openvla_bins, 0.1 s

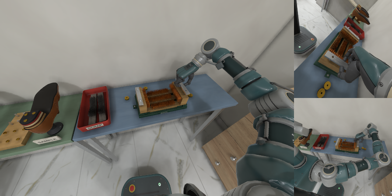R 203 -68 578, 2 66 75, -97 19 -15, 9, tips 18 30 107, 18 62 108, 7 45 63, -10 43 56, -22 42 51. Base. Camera 1299, 0 -66 -75

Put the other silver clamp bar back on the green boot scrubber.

128 129 129 128 128 128 0 128 128 128 128 128 128 128 128 128 128 128 128 128 128 128 128 128 128
